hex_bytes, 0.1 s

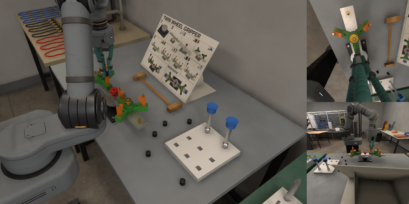R -202 519 848, 0 100 1, 45 -1 89, 16. Base. Camera 1523, 0 63 78, 100 0 0

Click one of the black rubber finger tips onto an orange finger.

8007FF7F3800800800F06800800800
